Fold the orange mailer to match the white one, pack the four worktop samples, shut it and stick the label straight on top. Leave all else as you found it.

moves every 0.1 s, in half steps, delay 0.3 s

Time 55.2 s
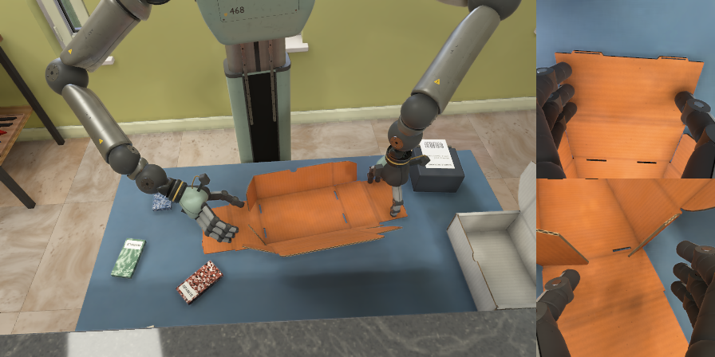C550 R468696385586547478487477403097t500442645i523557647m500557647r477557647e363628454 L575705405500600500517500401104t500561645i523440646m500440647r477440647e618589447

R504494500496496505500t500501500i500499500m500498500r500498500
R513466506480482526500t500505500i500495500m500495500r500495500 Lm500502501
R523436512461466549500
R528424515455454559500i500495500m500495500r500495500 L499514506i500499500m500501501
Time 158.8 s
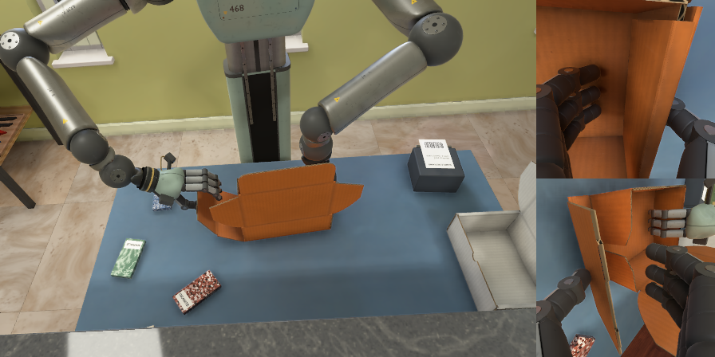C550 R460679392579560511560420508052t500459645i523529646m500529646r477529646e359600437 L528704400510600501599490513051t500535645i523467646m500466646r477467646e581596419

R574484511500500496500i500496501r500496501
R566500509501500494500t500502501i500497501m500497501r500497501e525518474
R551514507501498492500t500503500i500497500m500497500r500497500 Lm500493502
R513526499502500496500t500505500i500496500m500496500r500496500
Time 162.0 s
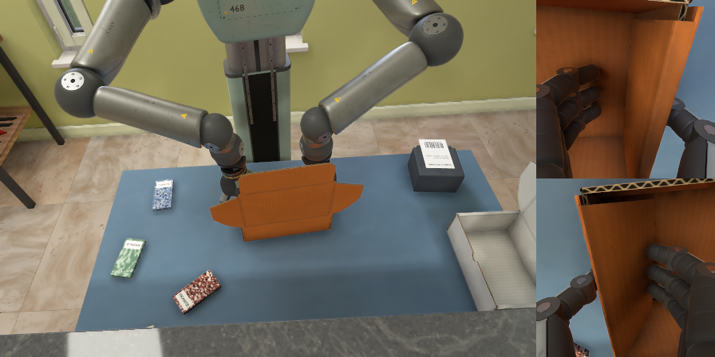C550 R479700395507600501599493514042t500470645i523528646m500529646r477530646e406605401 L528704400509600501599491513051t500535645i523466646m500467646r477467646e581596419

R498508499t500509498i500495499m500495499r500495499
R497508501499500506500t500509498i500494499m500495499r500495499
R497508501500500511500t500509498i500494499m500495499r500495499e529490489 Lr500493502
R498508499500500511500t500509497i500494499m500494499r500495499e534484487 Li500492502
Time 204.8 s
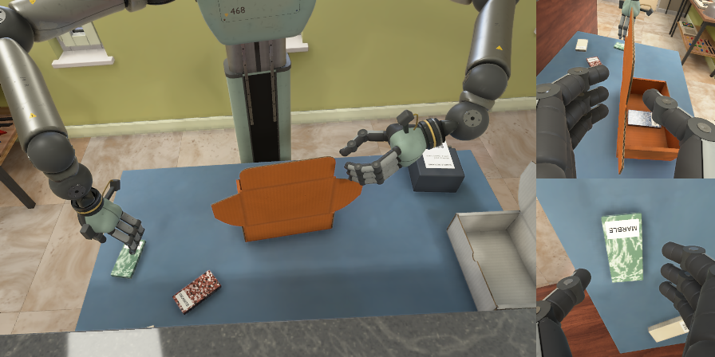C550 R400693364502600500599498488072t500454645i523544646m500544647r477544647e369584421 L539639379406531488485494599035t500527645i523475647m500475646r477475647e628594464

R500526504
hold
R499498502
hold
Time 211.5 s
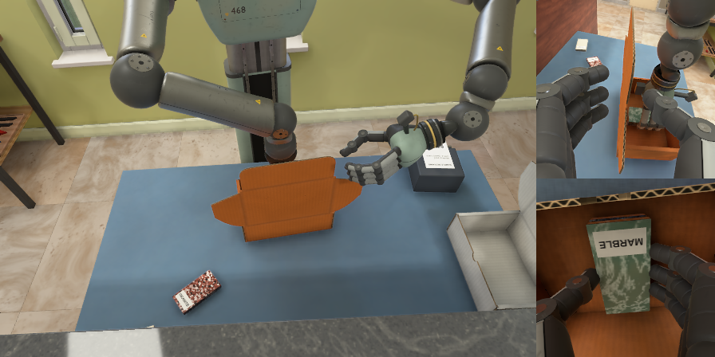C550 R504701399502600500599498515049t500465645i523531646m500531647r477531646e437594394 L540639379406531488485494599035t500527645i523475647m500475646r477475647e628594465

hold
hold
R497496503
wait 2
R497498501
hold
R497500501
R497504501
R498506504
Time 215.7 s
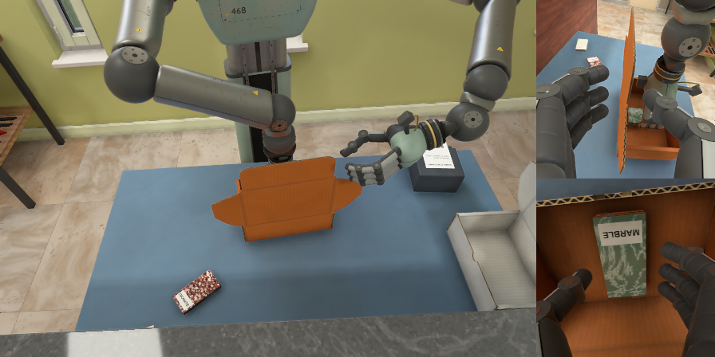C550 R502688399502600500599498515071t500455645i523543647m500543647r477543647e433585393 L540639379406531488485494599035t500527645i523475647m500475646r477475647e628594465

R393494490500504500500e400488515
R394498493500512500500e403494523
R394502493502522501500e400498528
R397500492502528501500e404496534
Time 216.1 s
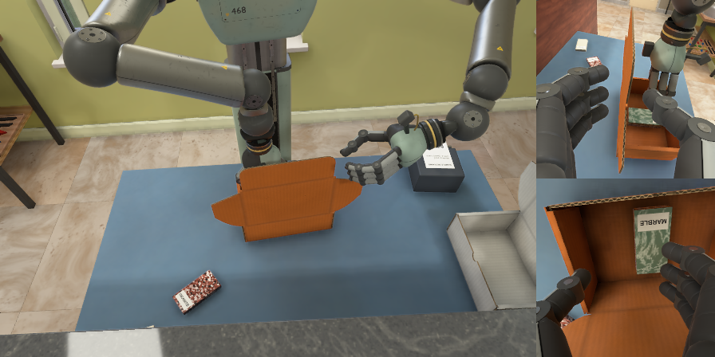C550 R486681397502600500599498514072t500455645i523543647m500544647r477544647e414579395 L540639379406531488485494599035t500527645i523475647m500475646r477475647e628594464

R395500491499532502500
R395502491499534502500
R395502491500534500500
R400500484500532500500
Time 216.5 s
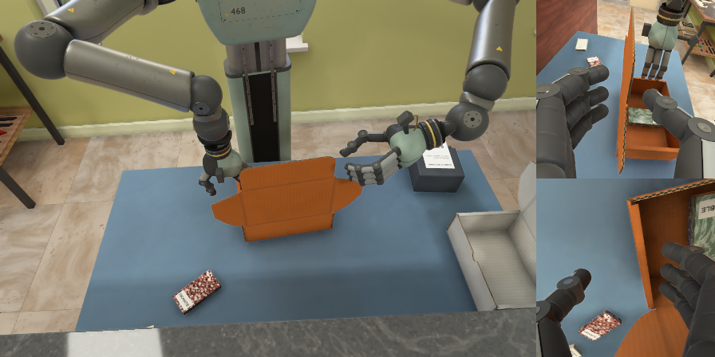C550 R463681395502600500600498497072t500455645i523543647m500544647r477544647e392578403 L540639379406531488485494599035t500527645i523475647m500475646r477475647e628594465

R417500459502532501500e453494536
R443500431502532501500
R476498411499532502500
R504498401499532502500
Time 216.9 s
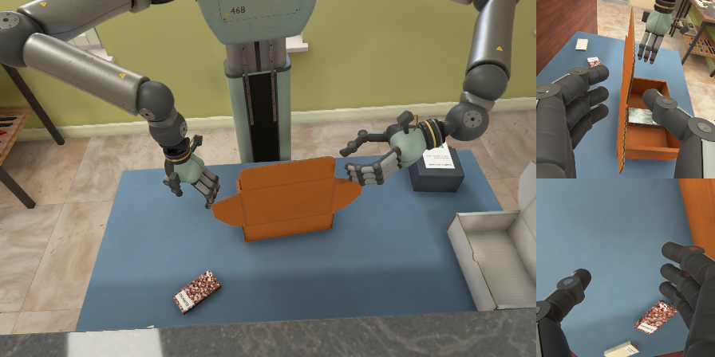C550 R441681391502600500596498472072t500455645i523543647m500544647r477544647e375579414 L539639379406531488485494599035t500527645i523475647m500475646r477475647e628594464

R516498398499532502500
R517498401499532502500e566500455
R525502404498532499500
R533504405498534499500
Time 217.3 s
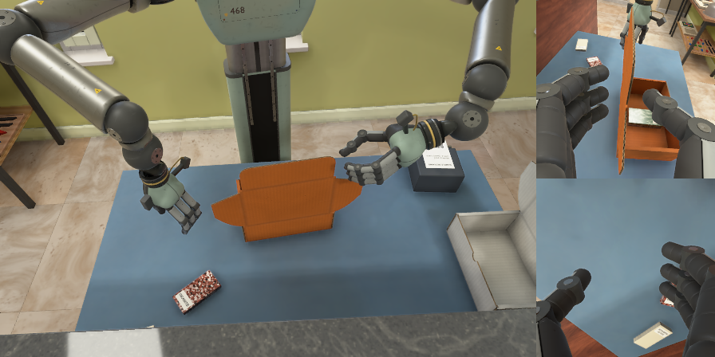C550 R437681371502600500586499449072t500455645i523543647m500544647r477544647e382579409 L539639379406531488485494599035t500527645i523475647m500475646r477475647e628594464

R549512414499534502500
R558514427499530502500
R540508459497518501500
R512502488
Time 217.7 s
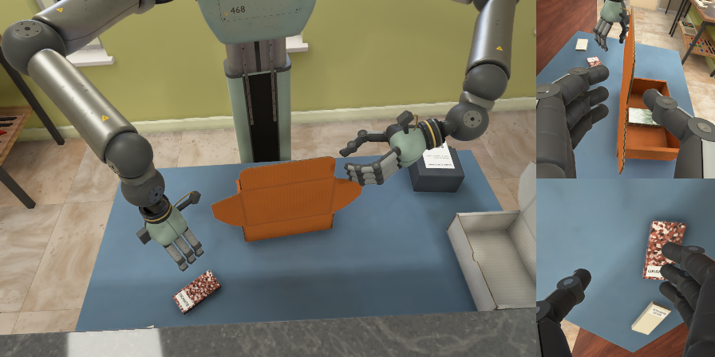C550 R443682349501600500571499429072t500455645i523543647m500544647r477544647e400582399 L539639379406531488485494599035t500527645i523475647m500475646r477475647e628594464

hold
hold
R497498503
hold
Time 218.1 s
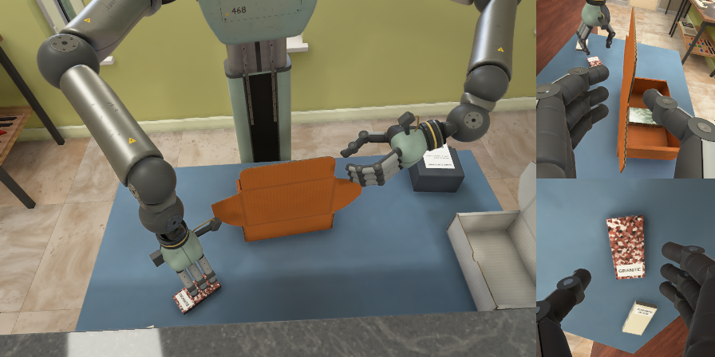C550 R451684341500600499562499422072t500455645i523543647m500544647r477544647e408584397 L540639379406531488485494599035t500527645i523475647m500475646r477475647e628594465

hold
hold
R499498502
hold
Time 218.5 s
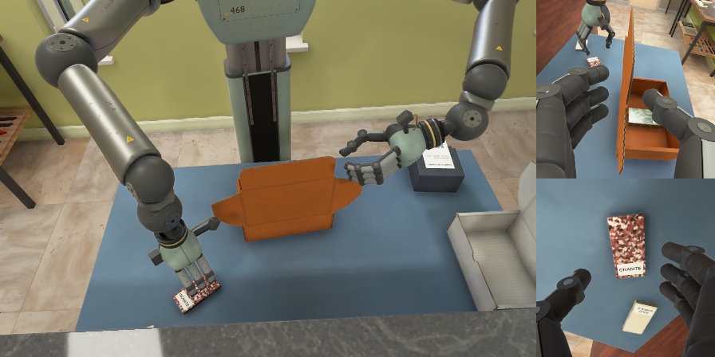C550 R450684341500600499562499422072t500455645i523543647m500544647r477544647e408584397 L540639379406531488485494599035t500527645i523475647m500475646r477475647e628594465

hold
hold
R496528498
R493558495499498497500
R493570495499496497500
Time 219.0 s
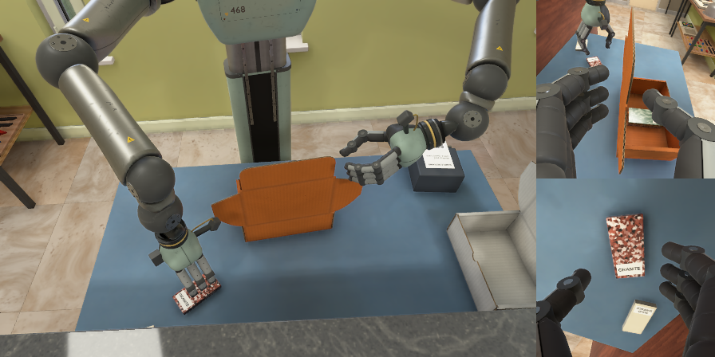C550 R451684341500600499563499422072t500455645i523543647m500544647r477544647e408584397 L539639379406531488485494599035t500527645i523475647m500475646r477475647e628594465

R494566493496496498500
R497558497e525532498
R497548501
R499526502
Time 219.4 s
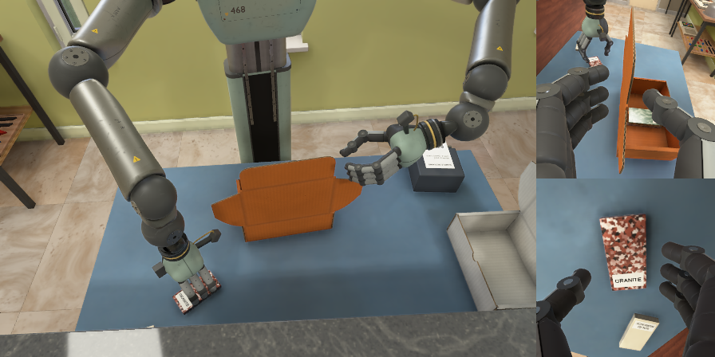C550 R450698339502600498564498423072t500455645i523543647m500544647r477544647e411592396 L539639379406531488485494599035t500527645i523475647m500475646r477475647e628594465

hold
hold
R498498504
hold
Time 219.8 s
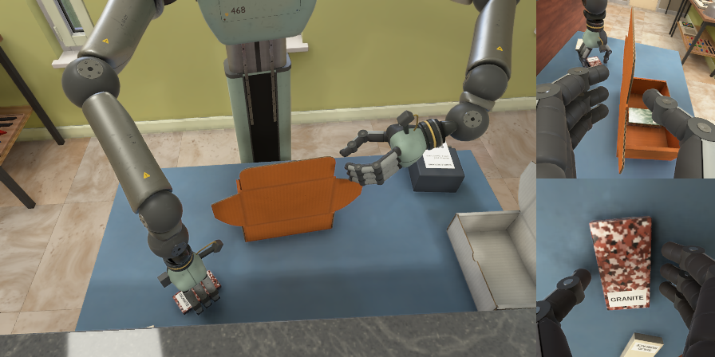C550 R450705339502600498564497423072t500455645i523543647m500544647r477544647e414595396 L540639379406531488485494599035t500527645i523475647m500475646r477475647e628594465

hold
R498498504
hold
R498498504
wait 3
R498502504
R498506504
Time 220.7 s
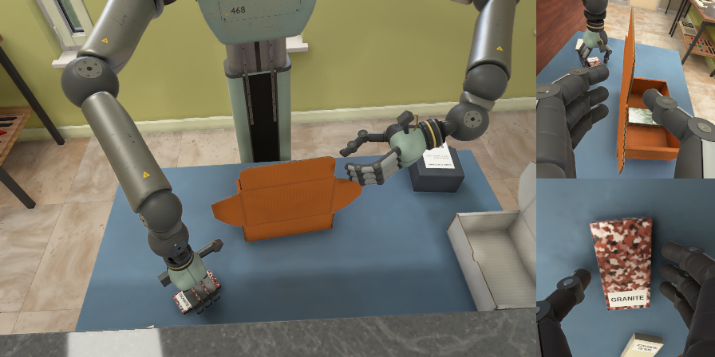C550 R449705339502600497564497423072t500455645i523543647m500544647r477544647e413595396 L539639379406531488485494599035t500527645i523475647m500475646r477475647e628594465

R499508502
R499508502
R499508502
R498498504
hold
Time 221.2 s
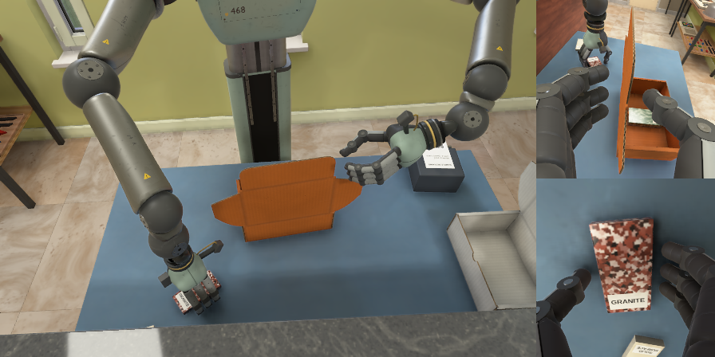C550 R450706339502600498564497423072t500454645i523543647m500544647r477544647e414596396 L539639379406531488485494599035t500527645i523475647m500475646r477475647e628594465

hold
hold
hold
hold
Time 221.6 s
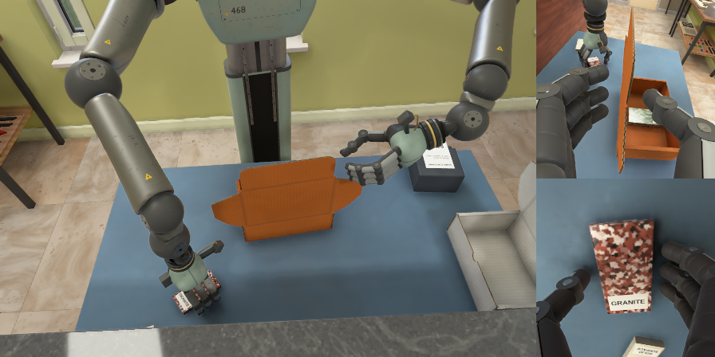C550 R450706339502600498564497423072t500454645i523543647m500544647r477544647e414596396 L540639379406531488485494599035t500527645i523475647m500475646r477475647e628594465

Rt500504500i500497500m500497500r500497500
R499500502t500507500i500493500m500494500r500493500
R499502502t500510500i500490500m500490500r500490500
Rt500512500i500489500m500489500r500489500
R499504502t500512500i500488500m500488500r500488500
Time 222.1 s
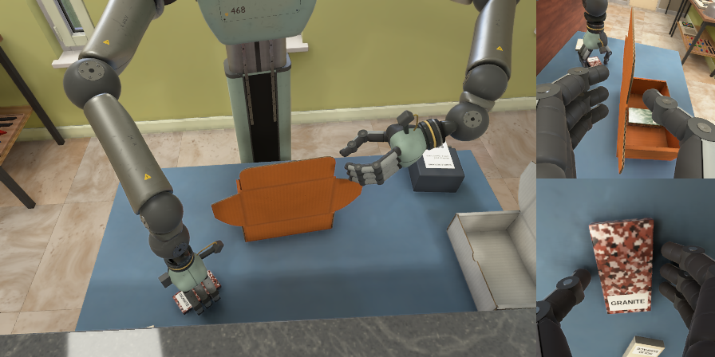C550 R450706339502600498564497423068t500456645i523541647m500541647r477541647e414596396 L539639379406531488485494599035t500527645i523475647m500475646r477475647e628594465

Rt500512500i500488500m500488500r500488500
Rt500501500i500500499m500500499r500500499
Rt500509499i500499499m500499499r500499499
Rt500517496i500496498m500495498r500495498
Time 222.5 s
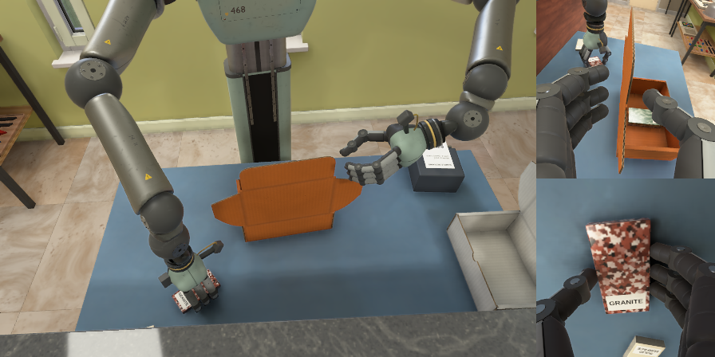C550 R449706339501600498564498423050t500462645i523530647m500530647r477530647e415596396 L540639379406531488485494599035t500527645i523475647m500475646r477475647e628594464

Rt500522495i500491498m500491498r500491498
R499502502
R499490502t500521495i500490498m500489498r500489498
R500472500i500489498
R500436500
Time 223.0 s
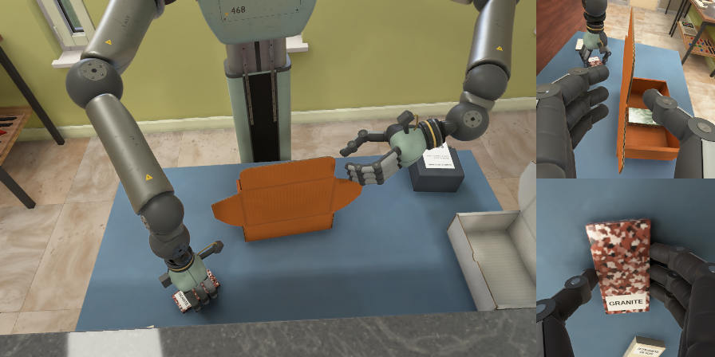C550 R449706340501600498564498423049t500464644i523531646m500531646r477531646e415596396 L539639379406531488485494599035t500527645i523475647m500475646r477475647e628594464

R499404506
R495394515501496498500
R488404527500492500500e460446506
R479440554500482500500e444456517
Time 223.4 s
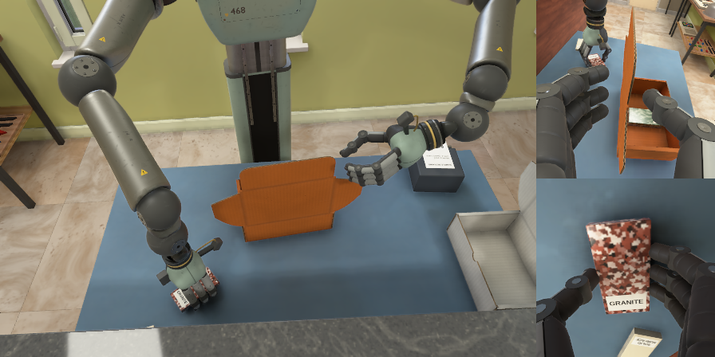C550 R450697339502600497564497423049t500464644i523531646m500531646r477531646e409589397 L539639378406531488485493599035t500527645i523475647m500475646r477475647e628594465

R471474581502472501500
R470494598502466501500
R476498603500464500500
R480500605500466500500
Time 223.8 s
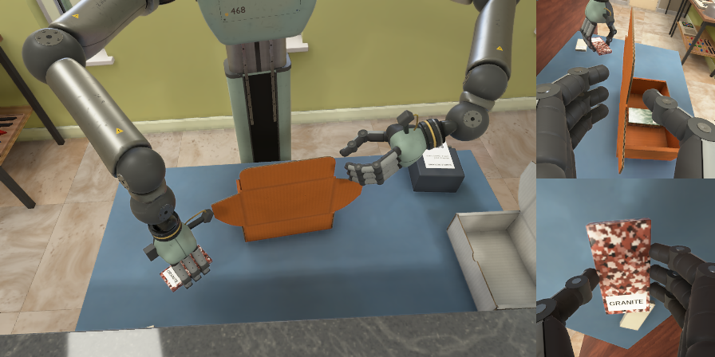C550 R446681348502600497572497430049t500464644i523531646m500531646r477531646e396580401 L540639379406531488485494599035t500527645i523475647m500475646r477475647e628593465

R485498603502466501500e452492529
R487498604502466501500e459492530
R498498600503466499500e467500525
R525500587503466499500e498502504
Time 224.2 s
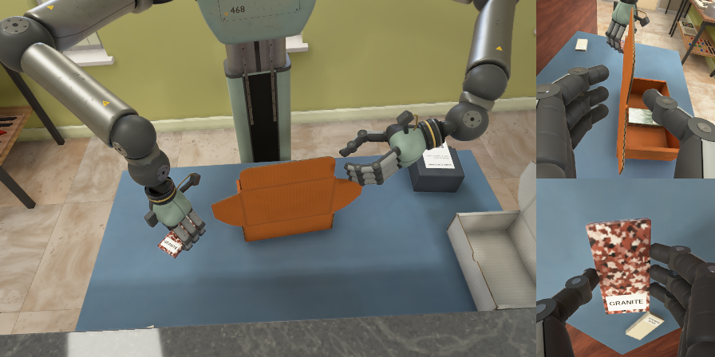C550 R441681373502600498589497454049t500464644i523531646m500531646r477531646e382579409 L539639379406531488485494599035t500527645i523475647m500475646r477475647e628593464

R557498569502466501500
R584498543502466501500
R600496522500464500500
R602498512500466500500
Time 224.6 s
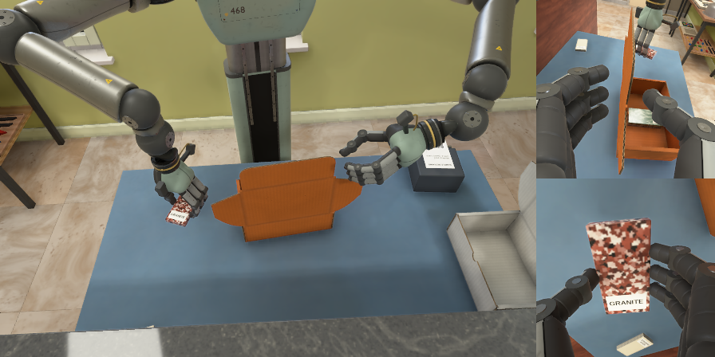C550 R444681390503600499597497475049t500464644i523531646m500531646r477531646e380579410 L539639379406531488485494599035t500527645i523475647m500475646r477475647e628594464

R604498513501468498500e601500455
R601498514501472498500
R599496513500478500500
R599498513500488500500
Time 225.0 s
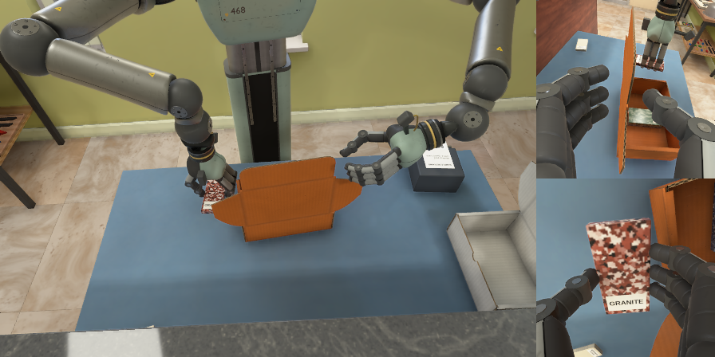C550 R465681395502600500600498501049t500464644i523531646m500531646r477531646e399579399 L540639378406531488485494599035t500527645i523475647m500475646r477475647e628594464

R602496512
R602496512e602506486
R591496512e592502495
R555498509
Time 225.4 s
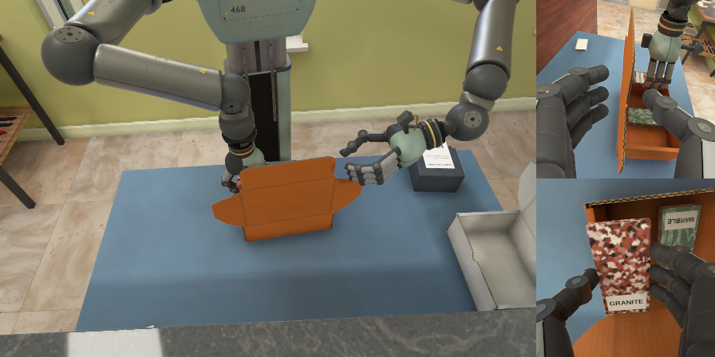C550 R488681397502600501599498515049t500464644i523531646m500531646r477531646e421581394 L540639379406531488485494599035t500527645i523475647m500475646r477475647e628593464

R515498505
hold
hold
hold
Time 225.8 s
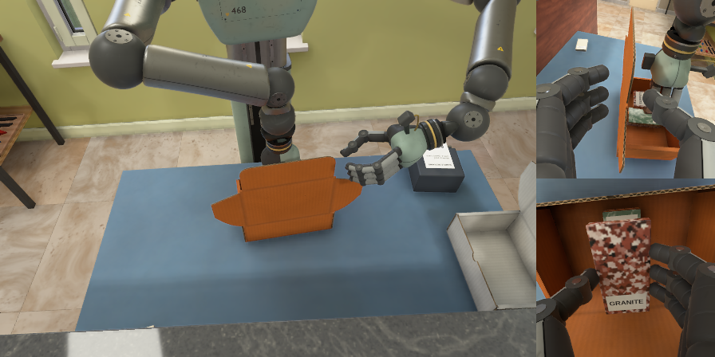C550 R504681399502600501599498515049t500465644i523531646m500531646r477531646e434581393 L540639379406531488485494599035t500527645i523475647m500475646r477475647e628594464

hold
R499536502
R499570502
R497570503
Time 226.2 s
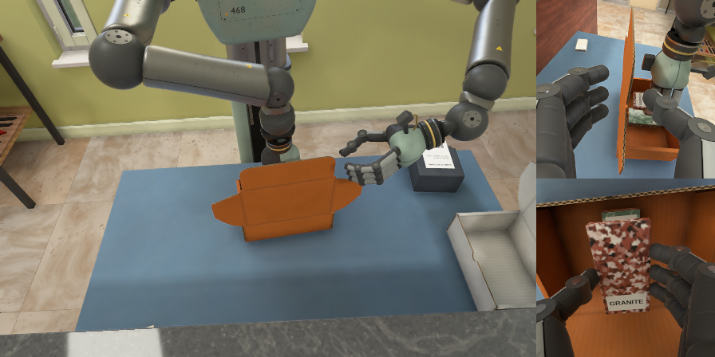C550 R503681399503600501599497515049t500464644i523531646m500531646r477531646e434581393 L539639379406531488485494599035t500527645i523475647m500475646r477475647e628594464

R496546500
R497530501
R497520503
R497510503
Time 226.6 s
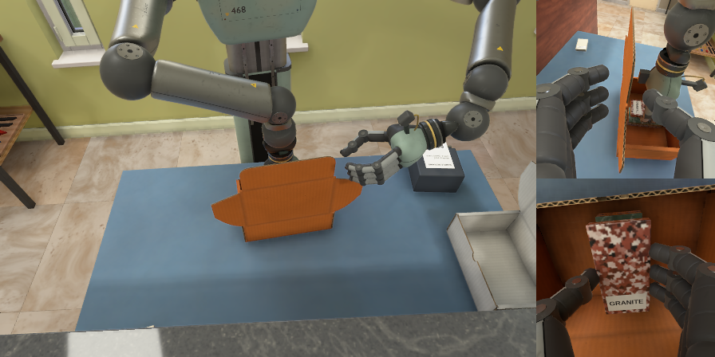C550 R504695399502600501599498515049t500464644i523531646m500531646r477531646e435590394 L540639379406531488485494599035t500527645i523475647m500475646r477475647e628594464

hold
hold
hold
R499498502
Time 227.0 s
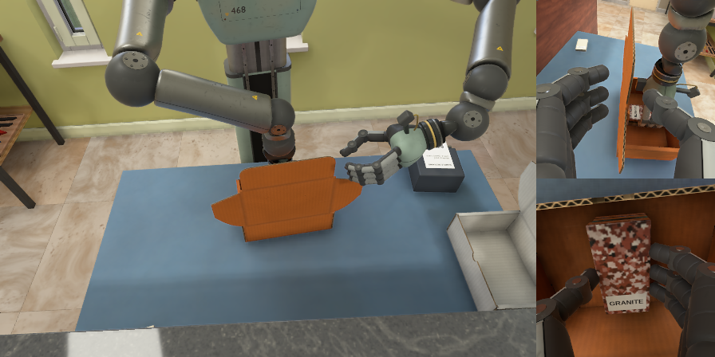C550 R503698399502600501599497515049t500464644i523531646m500531646r477531646e436592394 L540639379406531488485494599035t500527645i523475647m500475646r477475647e628594465

hold
R499500502
R497504501
R497508501
R497508501
R498506504
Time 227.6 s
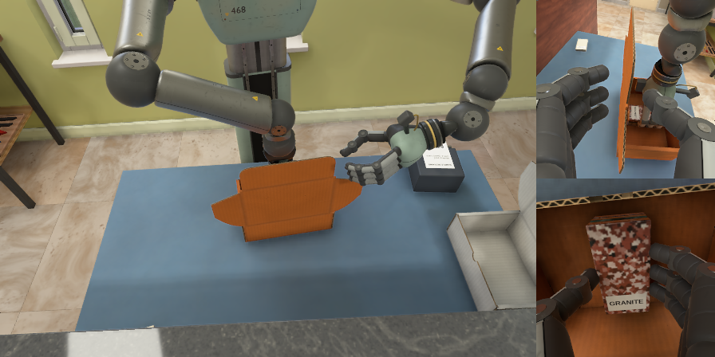C550 R504699399503600501599497515049t500464644i523531646m500531646r477531646e436593394 L540639379406531488485494599035t500527645i523475647m500475646r477475647e628594464

R497498501
R497496503
hold
hold
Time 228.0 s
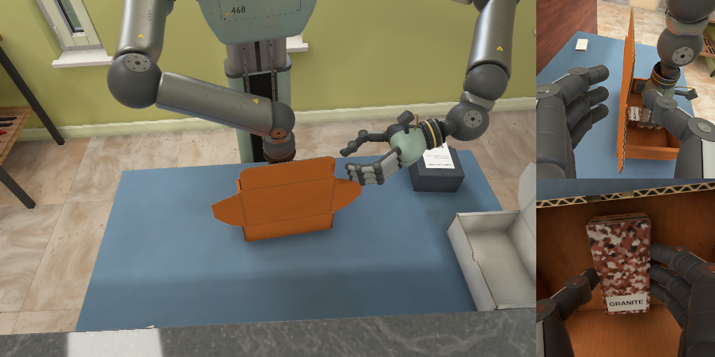C550 R504700399503600501599497515049t500465644i523531646m500531646r477531646e436594394 L540639379406531488485494599035t500527645i523475647m500475646r477475647e628594464

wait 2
R497500501t500516497i500491499m500491499r500491499
Rt500506499i500497499m500497499r500497499
R499498502t500499500i500501500m500501500r500501500
hold
Rt500499500i500501500m500501500r500501500
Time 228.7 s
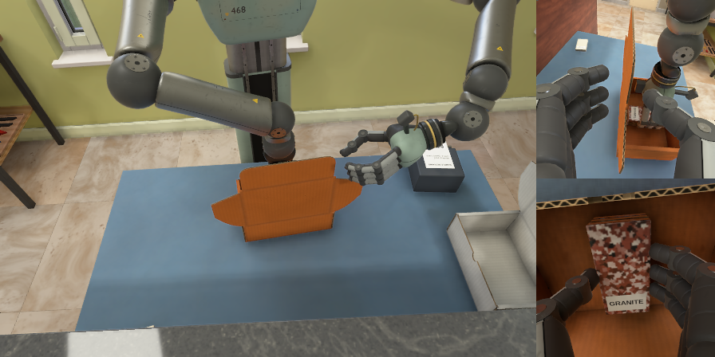C550 R504700399503600501599497515050t500464645i523531647m500531647r477531647e436594394 L540639379406531488485494599035t500527645i523475647m500475646r477475647e628594464

Ri500501500m500501500r500501500
Rt500498500i500503500m500503500r500503500
Rt500494500i500507500m500508500r500507500
Rt500492500i500508500m500508500r500508500
Rt500495500i500507500
Rt500498500r500504500
Rm500502500
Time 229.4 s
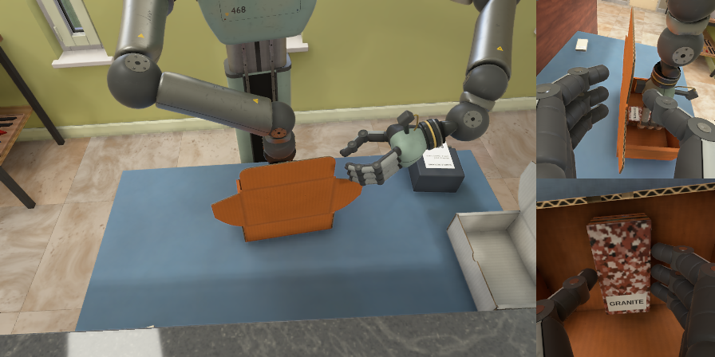C550 R504700399503600501599497515060t500460645i523536647m500537647r477536647e436594394 L540639379406531488485494599035t500527645i523475647m500475646r477475647e628594464

hold
R497498503
hold
R497498501
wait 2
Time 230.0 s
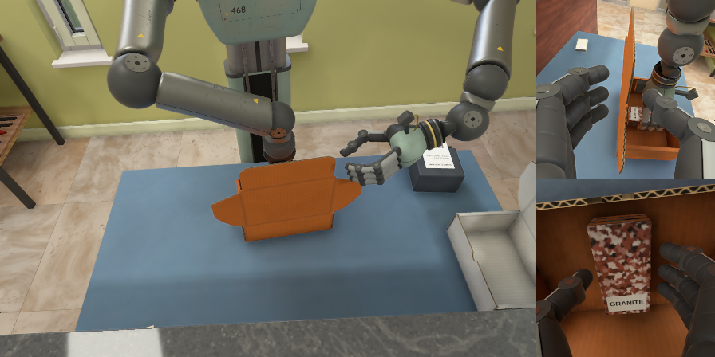C550 R504700399503600501599497515068t500456645i523541647m500542647r477541647e436594394 L540639379406531488485494599035t500527645i523475647m500475646r477475647e628594464

R497450501t500499500i500501500m500501500r500502500
R491406500t500498500i500503500m500502500
R461406498r500502500
R430432495i500502500m500502500
R406462491e410466506 Le497502497
R393488490e402482514
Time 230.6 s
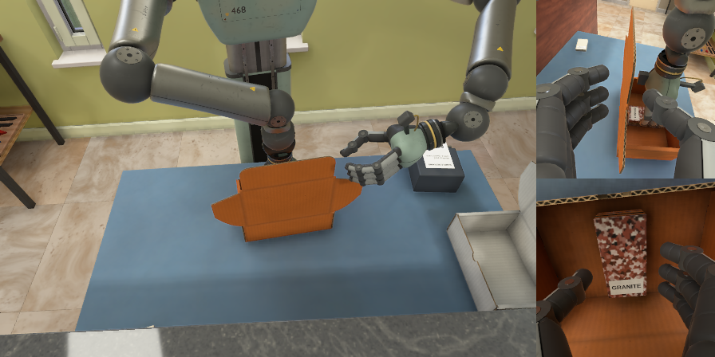C550 R502687399503600501599497515070t500456645i523543647m500542647r477543647e430585393 L540639379406531488485494599035t500527645i523475647m500475646r477475647e628594464

R387500490e396490522
R388502490500506500500
R390500491500520500500
R390500491499534502500
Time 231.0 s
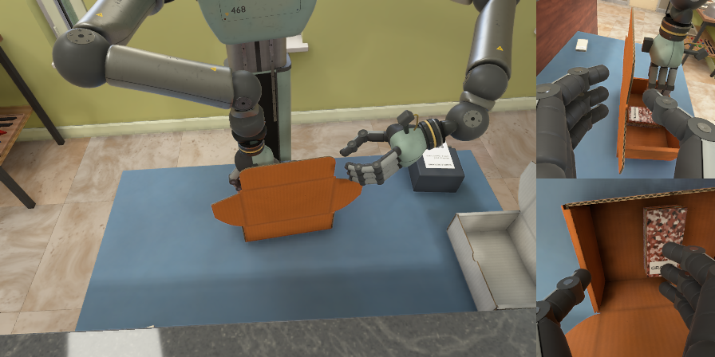C550 R482681397503600501599497515072t500455645i523544647m500544647r477543647e409580396 L539639379406531488485494599035t500527645i523475647m500475646r477475647e628594464

R388500490499540502500
R390502487500540500500e410496556
R398502468498540499500e428494554
R415502445497540501500
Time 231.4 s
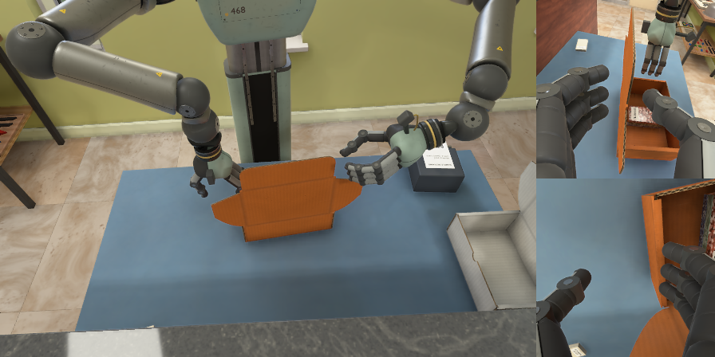C550 R455681393503600500600497493072t500455645i523544647m500544647r477543647e386580406 L540639379406531488485494599035t500527645i523475647m500475646r477475647e628594465

R436502422499540502500
R457502405500542500500
R469502397498542499500
R471502398498540499500e531504474
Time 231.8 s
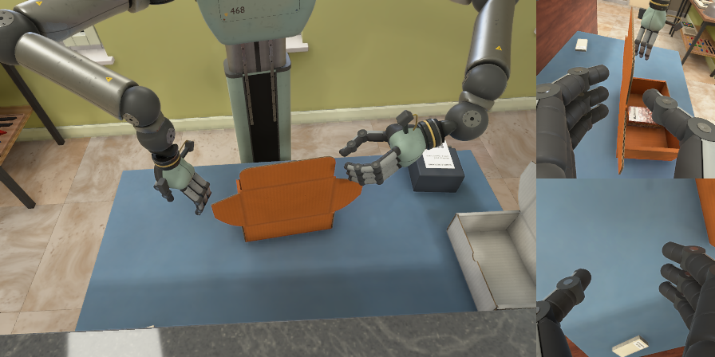C550 R437682384503600498594497467072t500455645i523544647m500544647r477543647e374580415 L539639379406531488485494599035t500527645i523475647m500475646r477475647e628594464

R471502398498540499500e540504469
R469502397496540498500e543506467
R469504397496540498500e551512463
R469502397496540498500e561512461
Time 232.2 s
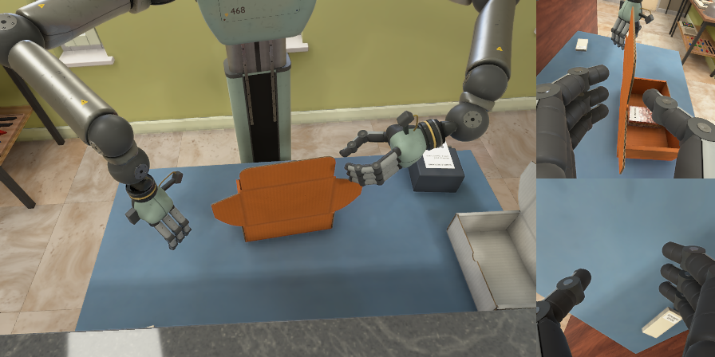C550 R430683361503600498579496439072t500455645i523544647m500544647r477543647e380581410 L539639378406531488485494599035t500527645i523475647m500475646r477475647e628594464

R471502398497540501500
R473504403498538499500
R477502422498532499500e591516466
R479500443497524501500e584510473
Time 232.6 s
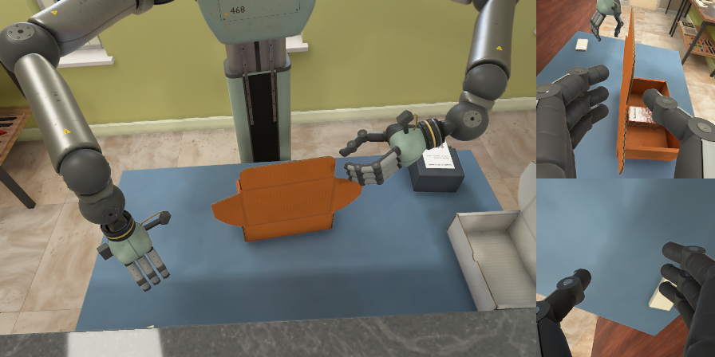C550 R423684338503600496557495418072t500455645i523544647m500544647r477543647e393583402 L539639379406531488485494599035t500527645i523475647m500475646r477475647e628594464

R482498451496520500500e586522474
R483502455498520499500e607542479
R490498467498514499500e593542488
R499490482e552526497
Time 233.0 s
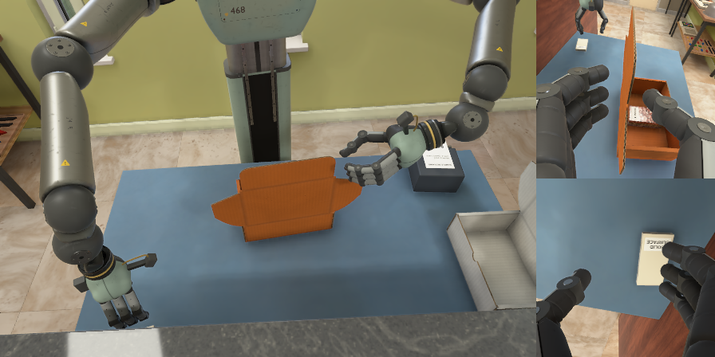C550 R418685322502600495538494408072t500455645i523544647m500544647r477543646e411587396 L539639379406531488485494599035t500527645i523475647m500475646r477475647e628594465

hold
hold
hold
hold
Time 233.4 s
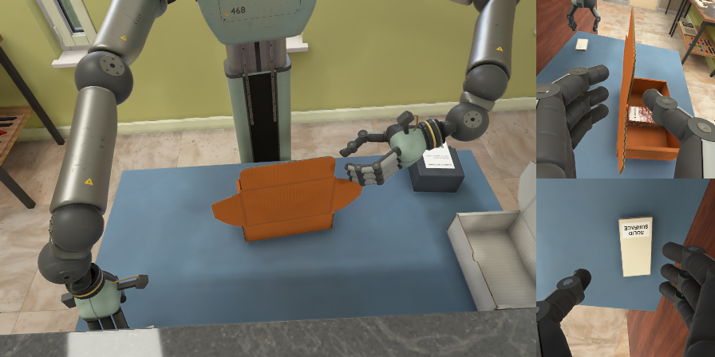C550 R417684315503600494530493405072t500455645i523544647m500544647r477543646e423592394 L540639378406531488485494599035t500527645i523475647m500475646r477475647e628594465

hold
R500498511
hold
hold
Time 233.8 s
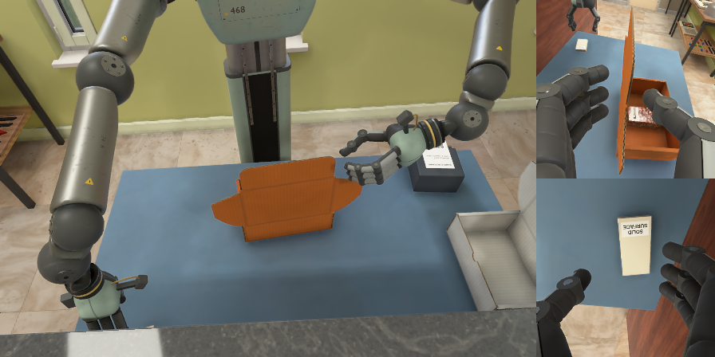C550 R417684315502600494530493405072t500455645i523544647m500544647r477543646e423592394 L539639379406531488485494599035t500527645i523475647m500475646r477475647e628594465

hold
hold
R500498509
R494498515 L494498504 B501500502
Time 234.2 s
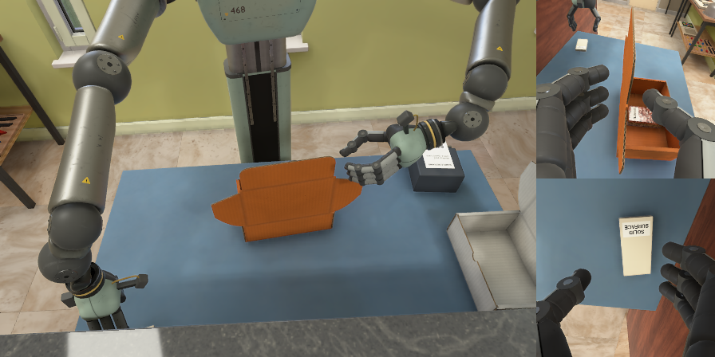C550 R417685316502600494530493405072t500455645i523544647m500544647r477543646e421591394 L539639379406531488485494599035t500527645i523475647m500475646r477475647e628594465

R482498521500502500500 L487498505500502500500 B504500505
R473498527500504500500 L481498509500504500500 B506500509
R468500534500506500500 L477500507500506500500 B508500511
R463500539500506500500 L474500510500506500500 B509499513
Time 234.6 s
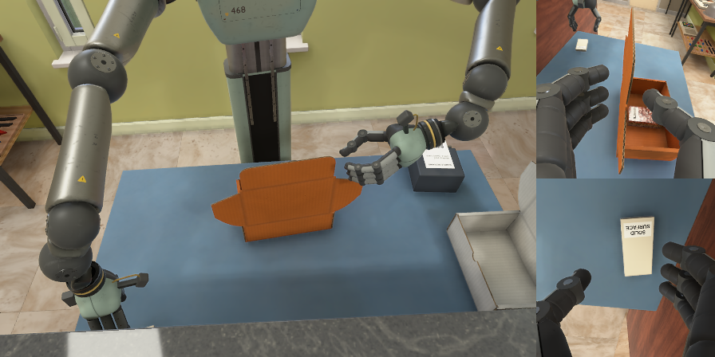C550 R417684316502600493531493405072t500455645i523544647m500544647r477543646e418590394 L539639379406531488485494599035t500527645i523475647m500475646r477475647e628594465

R459498539500506500500 L471498511500506500500 B511499514
R459498539500506500500 L471498511500506500500 B510500515
R462498536 L474498510 B509500514
R470496533500504500500 L479498513500504500500 B508500512
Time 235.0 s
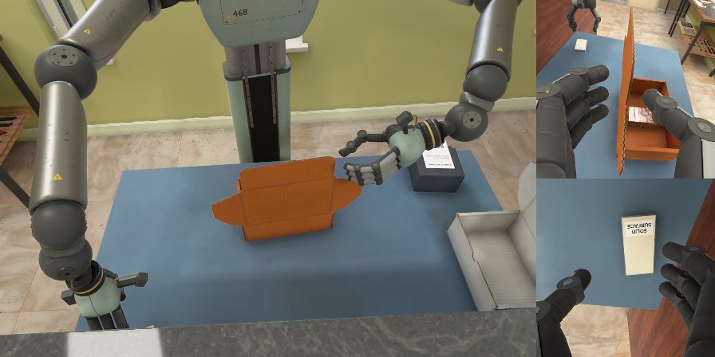C550 R416685316502600493530493405072t500455645i523544647m500544647r477543646e405586391 L539639379406531488485493599035t500527645i523475647m500475646r477475647e629595464

R476496529 L484496512 B507500509
R483498519500502500500 L489498506500502500500 B505500506
R492498509 L494498504500502500500
hold
